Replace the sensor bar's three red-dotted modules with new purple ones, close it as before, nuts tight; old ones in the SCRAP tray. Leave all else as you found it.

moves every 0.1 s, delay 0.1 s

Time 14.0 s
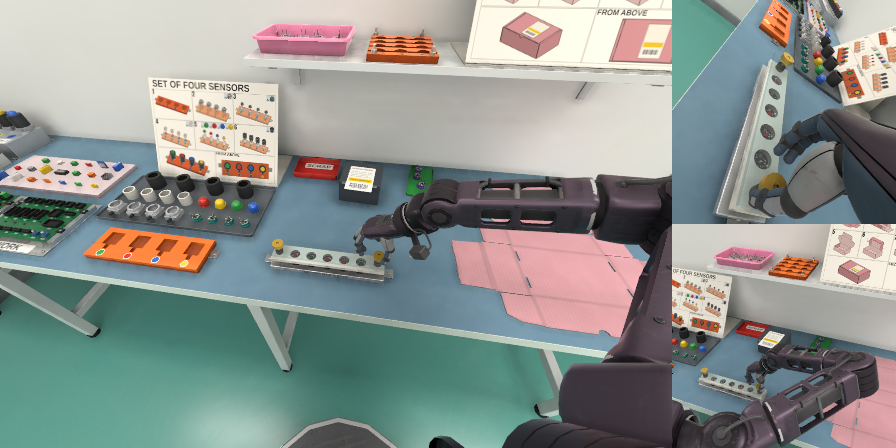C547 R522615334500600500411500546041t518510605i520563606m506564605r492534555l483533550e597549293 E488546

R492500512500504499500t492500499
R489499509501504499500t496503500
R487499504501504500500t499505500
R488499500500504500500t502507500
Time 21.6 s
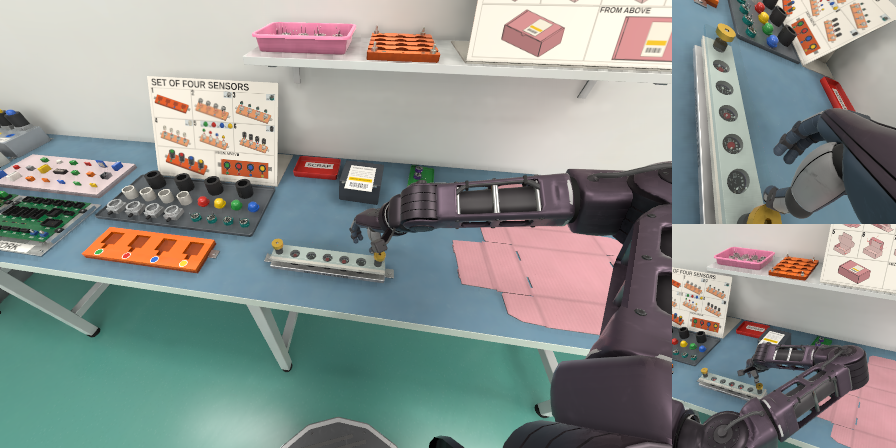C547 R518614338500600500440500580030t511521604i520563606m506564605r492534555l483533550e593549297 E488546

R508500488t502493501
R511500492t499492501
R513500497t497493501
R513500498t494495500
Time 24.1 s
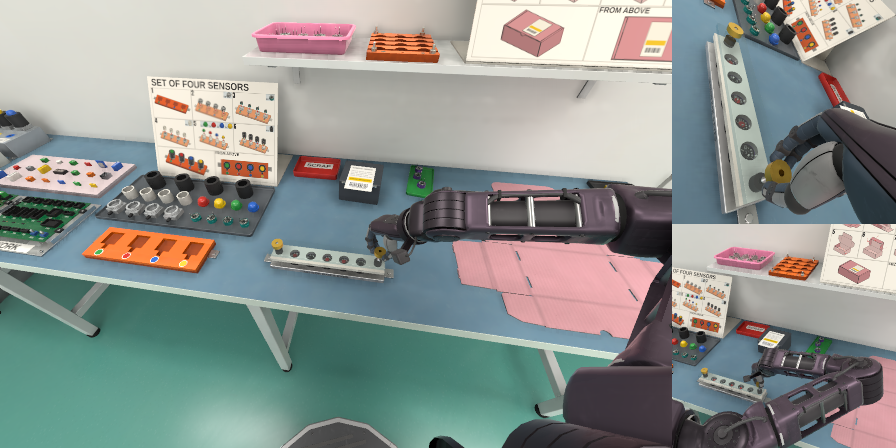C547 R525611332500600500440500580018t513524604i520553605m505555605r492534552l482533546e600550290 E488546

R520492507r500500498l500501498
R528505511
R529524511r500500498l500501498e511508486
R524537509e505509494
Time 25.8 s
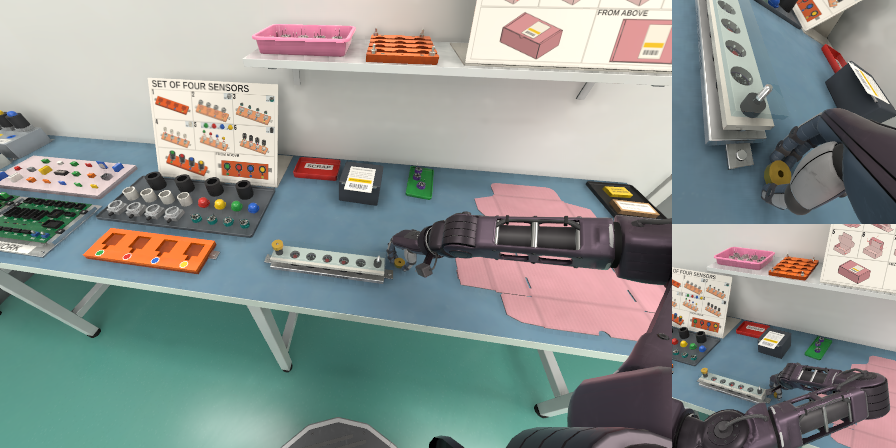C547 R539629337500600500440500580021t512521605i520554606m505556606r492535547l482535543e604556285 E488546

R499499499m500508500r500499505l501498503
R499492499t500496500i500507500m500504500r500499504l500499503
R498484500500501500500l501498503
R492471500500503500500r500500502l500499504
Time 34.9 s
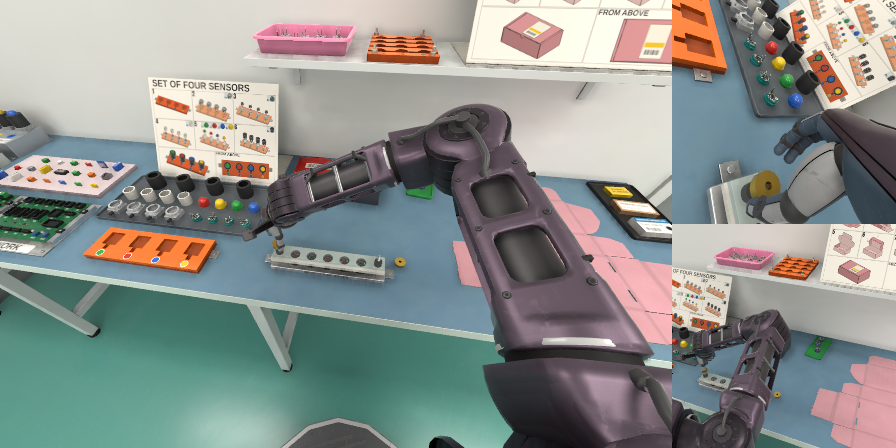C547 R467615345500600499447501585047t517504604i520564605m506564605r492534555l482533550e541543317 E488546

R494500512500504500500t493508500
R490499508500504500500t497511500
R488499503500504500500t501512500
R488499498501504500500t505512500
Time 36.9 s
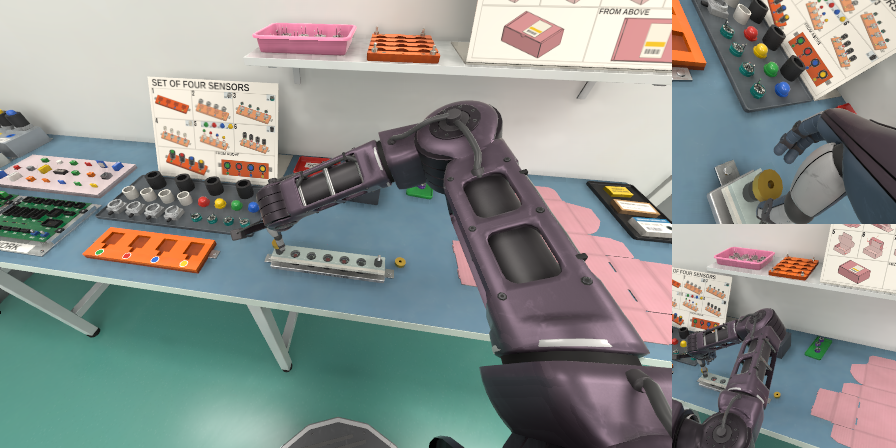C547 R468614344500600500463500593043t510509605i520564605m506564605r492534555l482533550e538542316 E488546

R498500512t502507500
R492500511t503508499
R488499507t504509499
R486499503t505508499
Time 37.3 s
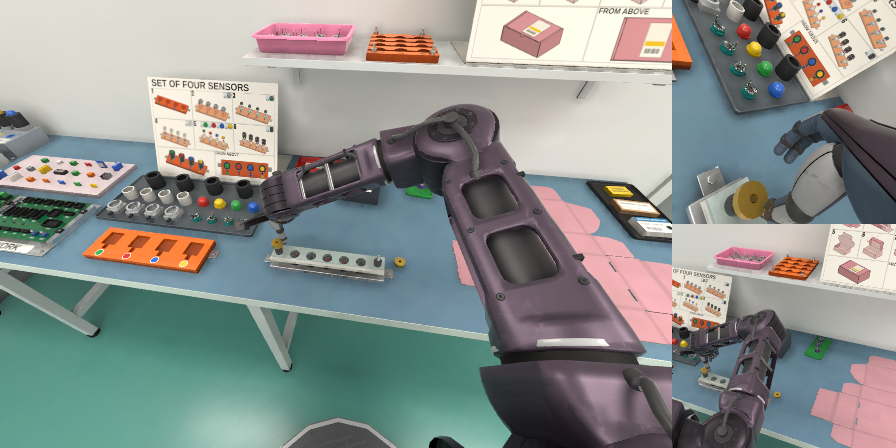C547 R467615349500600500463500593040t508512604i520564605m506564605r492534555l482533550e538543316 E488546

R486499497t506506500
R488500491t507502501
R492500487t507499501
R497500485t505495501
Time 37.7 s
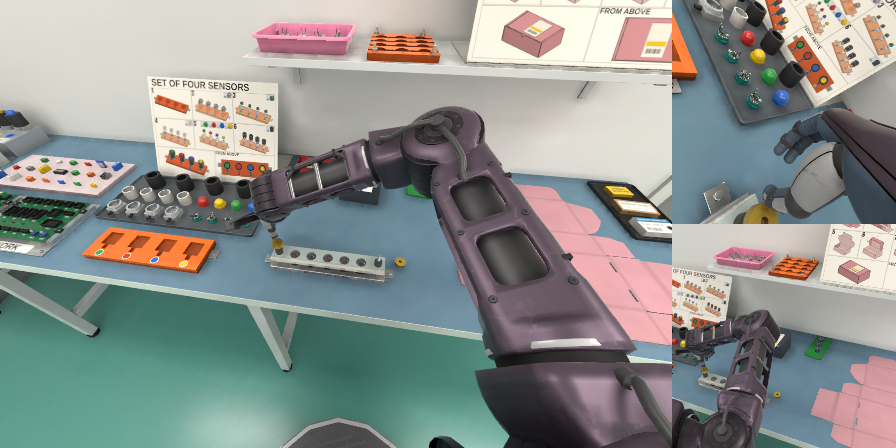C547 R463614348500600500462500593030t513521604i520564605m506564605r492534555l482533550e534544316 E488546

R503500486t502493501
R507500487t500491501e511506502
R511500491t497489501
R512500496t494489501
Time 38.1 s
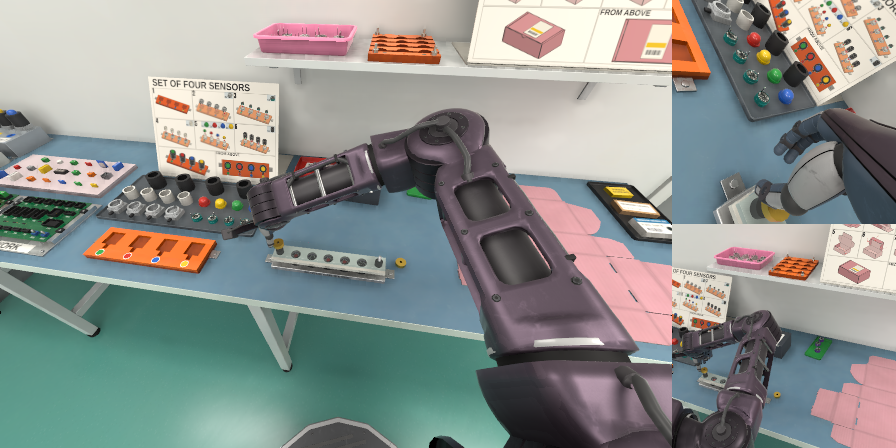C547 R464615343500600500463500593032t519520604i520564605m506564605r492534555l482533550e536545316 E488546

R512500502t492491501
R510500508t491495500
R506500512t491500500
R501500513t492504499
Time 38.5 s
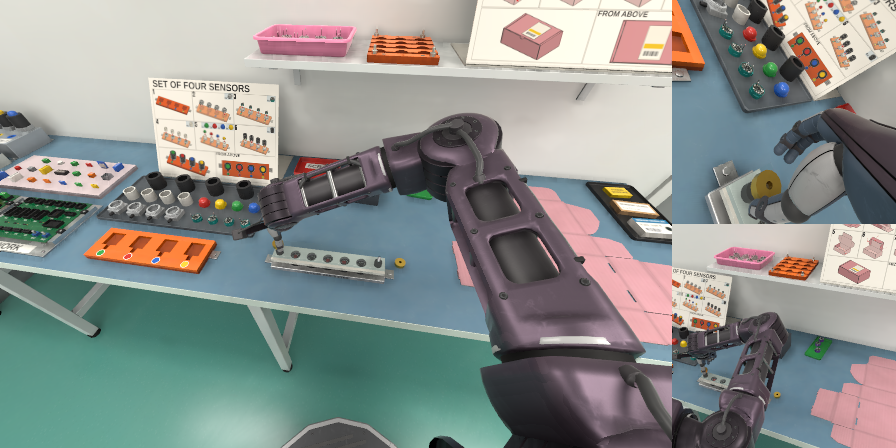C547 R468615345500600500463500593046t515505605i520564605m506564605r492534555l482533550e540546317 E488546

R495499512t495508499
R490499510t499509500
R487499504t502508500
R487499499t505508500
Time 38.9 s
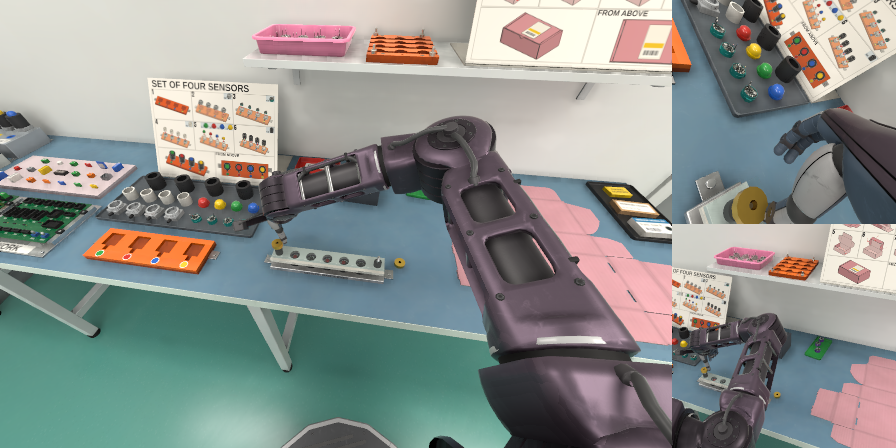C547 R466615349500600500463501593042t505510604i520564605m506564605r492534555l482533550e538547317 E488546

R488500493t507506500
R491500489t509503501
R495500486t509499501
R500500484t509494502e501495499
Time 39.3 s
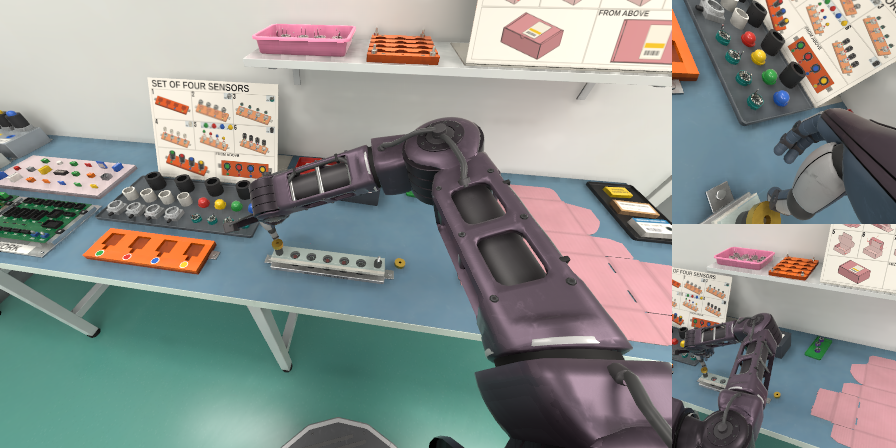C547 R463615347500600500462500593029t509523603i520564605m506564605r492534555l482533550e535547316 E488546

R505501485t507490502
R510501488t503487502
R512500495t499489501
R512500501t496492500
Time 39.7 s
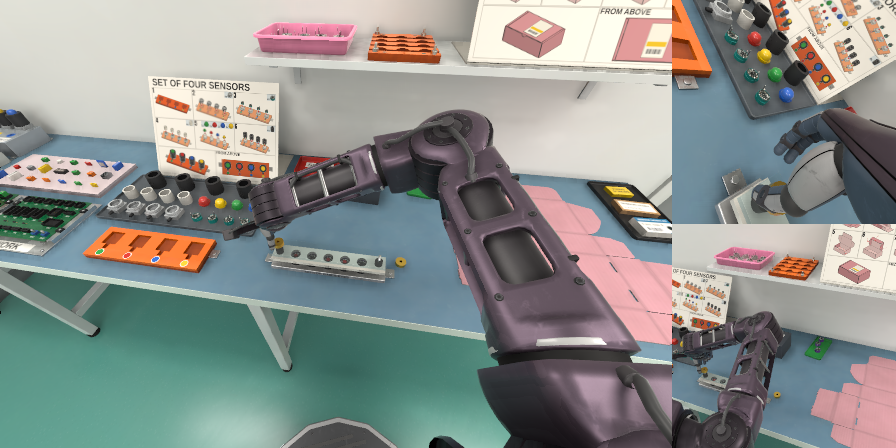C547 R465614343500600500463500593037t520514605i520564605m506564605r492534555l482533550e537545317 E488546

R509500506t495497500
R506499510t494500500
R500499512t495504500
R495499512t497506499
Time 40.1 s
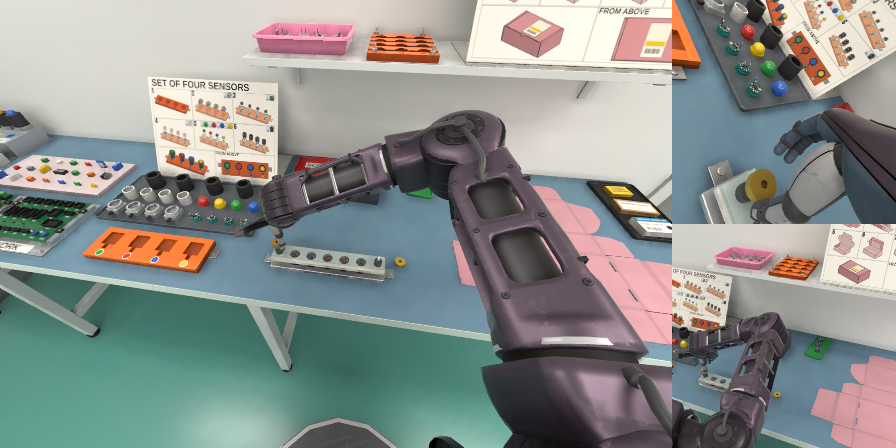C547 R469614346500600500463500593046t513506605i520564605m506564605r492534555l482533550e540545317 E488546

R491500509t500508499
R488500505t503507500
R487499499t505505500
R487500494t506503500
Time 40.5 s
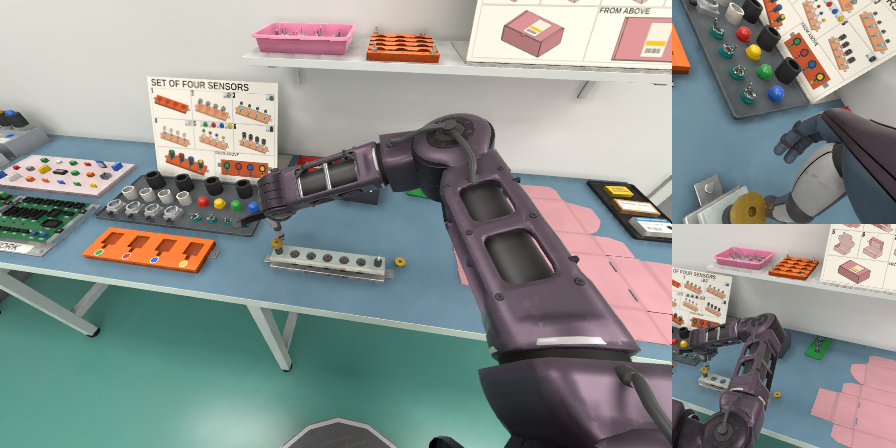C547 R466614350500600500462500593036t509515604i520564605m506564605r492534555l482533550e538546317 E488546

R490500490t505499500
R495500487t504496501
R500500485t502494501e499497500
R505501485t500493501e504496500
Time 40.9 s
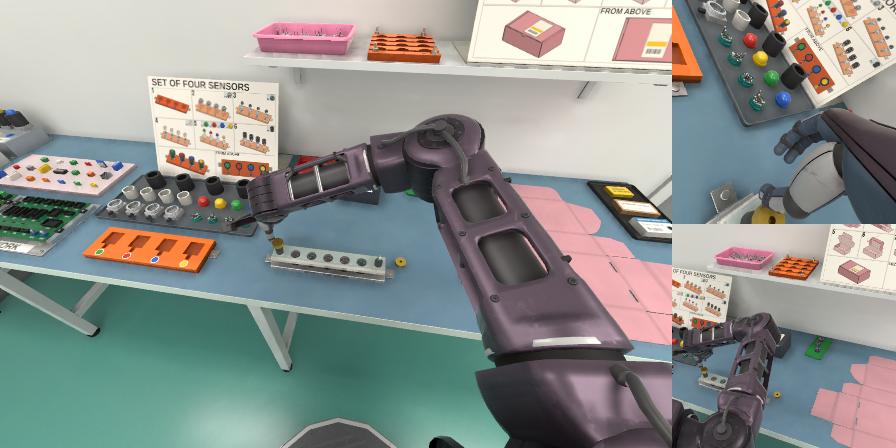C547 R463614346500600500463500593032t516520604i520564605m506564605r492534555l482533550e535546316 E488546

R509501488t497492501e508496500
R512500493t496494501
R512500495t494496500
R509500490t495500500
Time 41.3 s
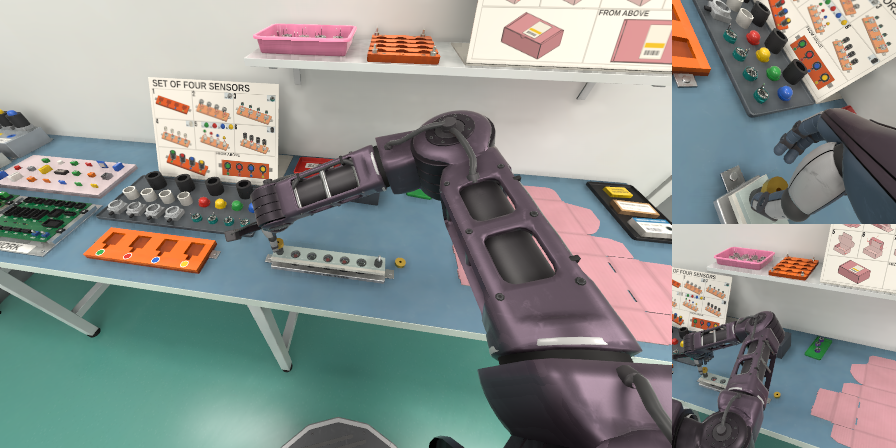C547 R466614343500600500463500593041t516510605i520564605m506564605r492534555l482533550e538545317 E488546

R505500489t496501500
R501499492t499503500
Rt501504500
hold
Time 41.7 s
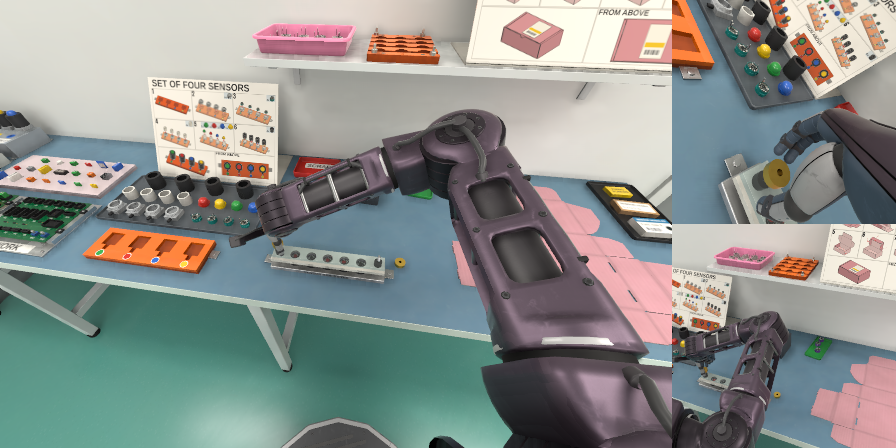C547 R468614340500600500463500593040t511512605i520564605m506564605r492534555l482533550e540545317 E488546

hold
Rt500505500i499494500m500495500
Rt500505500
Rt500505500i500494500m500495500
Rt500505500i500494500m500495500
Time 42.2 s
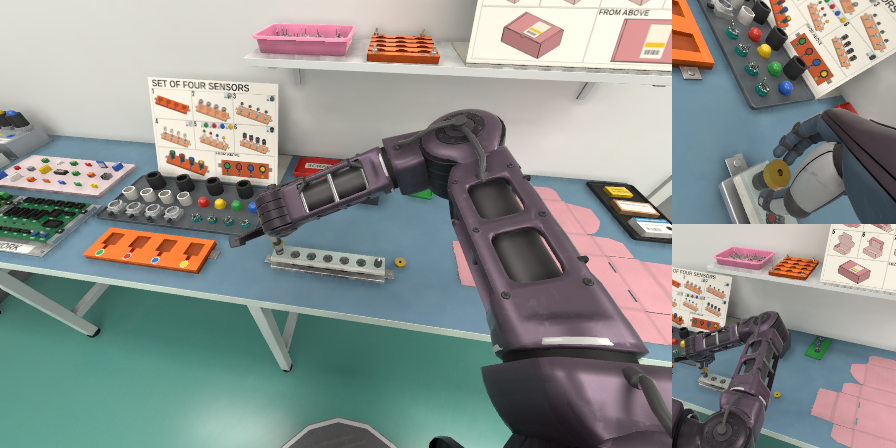C547 R468614340500600500463500593030t512517605i520560606m506561605r492534555l482533550e540544317 E488546

Rt500505500i500494500m500495500
Rt500505500i500494500m500495500
Rt500501500i500499500m500495500
Rt500503499i500497499m500499499
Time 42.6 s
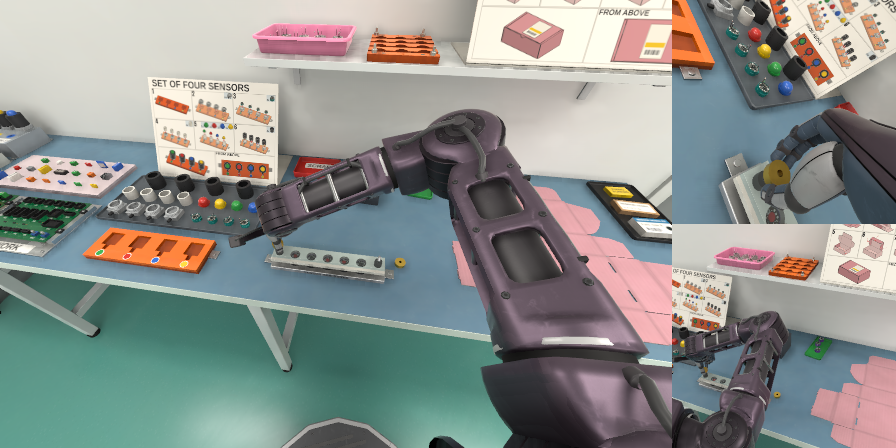C547 R468614340500600500463500593021t513522605i520554606m506555606r492534555l482533550e540544317 E488546

Rt501508498i499495499m500497499r500500499
Rt501512497i499493498m499496498r500500497l500500498
Rt501510498i499495499
R500493499i499494498m500495498
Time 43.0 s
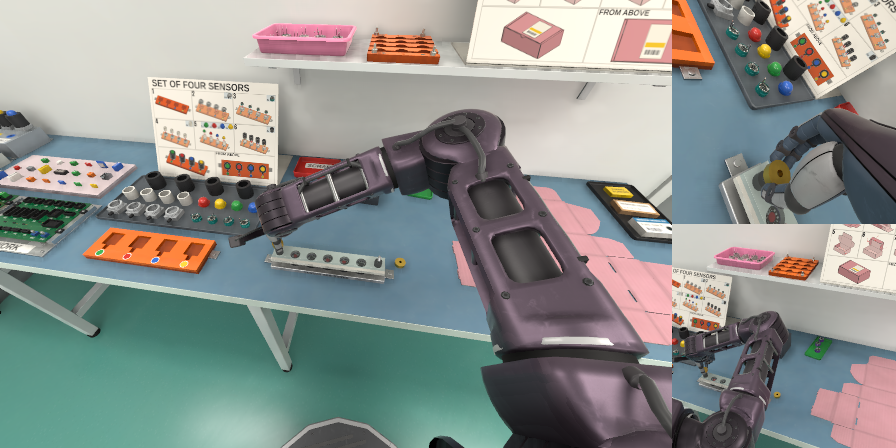C547 R468615340500600500463500593019t513522605i520553606m506555605r492534554l482533549e540544317 E488546

R499486500r500500498l501500498
R496479503t500510497r500500498
R493479509
R486488519r499500498l500500498
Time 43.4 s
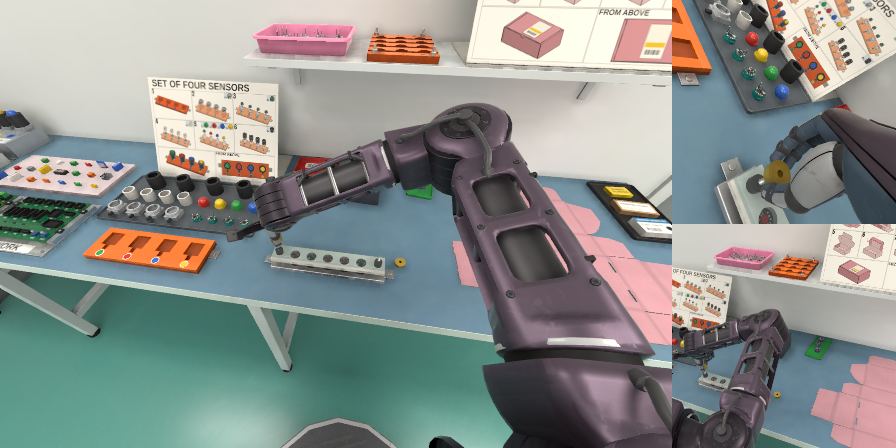C547 R468610340500600500463500593019t513522605i520553606m506554605r492534551l483533547e540542316 E488546

R481503527t501511497r499500498e479505500
R481524528r500500498l500500498
R484538524t501512497i499494498m499495498r500501498l500501498
R490543514t502513497i499493498m499494498
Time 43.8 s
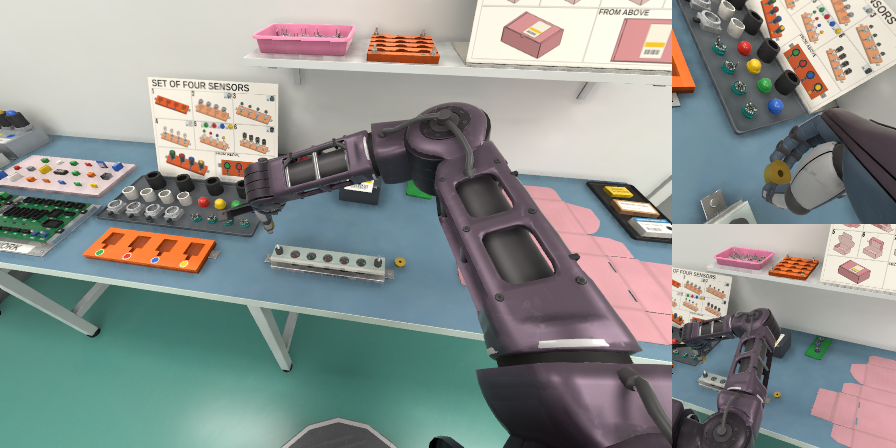C547 R461611350500600499463501593018t512523604i520553605m506554605r492534549l482533545e534544316 E488546

R495540506
R498530500r500501499l500501499
R500519499t501513497
R500509499
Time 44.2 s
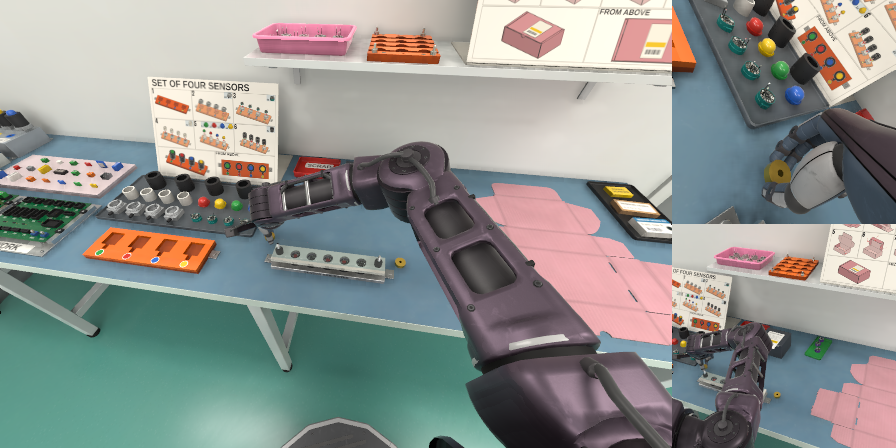C547 R459626354500600499462501593018t513523604i521552605m505554605r492535548l482534543e529556316 E488546

hold
hold
hold
R500500499t500506498i499496499m500497499
Rt500500499i500499500m500499500e497496500
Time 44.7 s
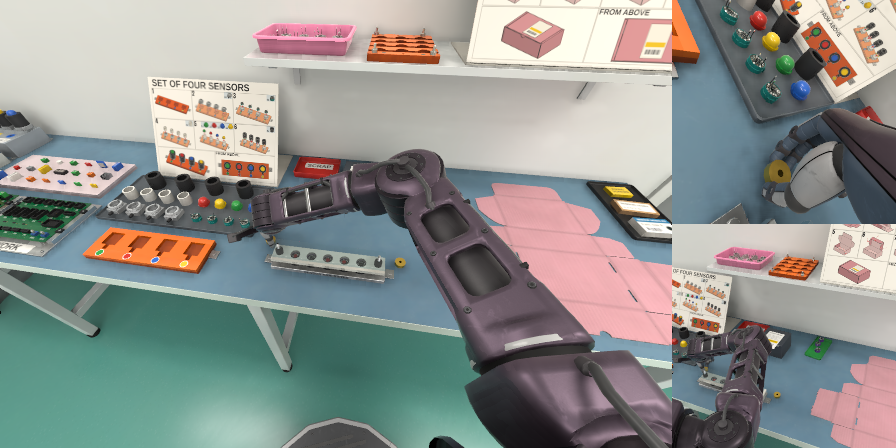C547 R459629354500600500463500593018t513523605i521553606m505554605r492535547l482535543e528557316 E488546

Rt500498500i500502500m500502500
Rt500496500i500505500m500505500
Rt500491500i500513500m500511500r500500501l500500501
R499499499t500482500i500521500m500519500r500498503l500498504
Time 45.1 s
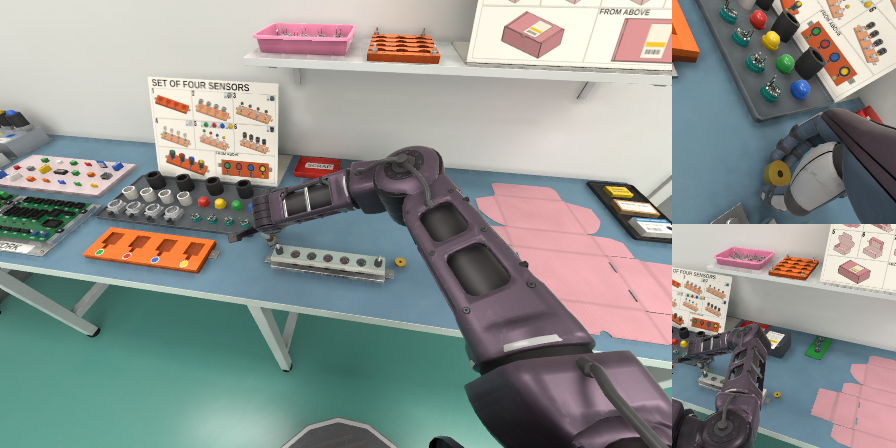C547 R459629354500600500463500593025t513520605i521556606m505558605r492535547l482535543e528556316 E488546

R499493499t500485500i499517500m500515500r500499505l500499504
R499485498t500491500
R501472497500501500500r500500502l501499502
R504462494500502500500r500500502l501499503
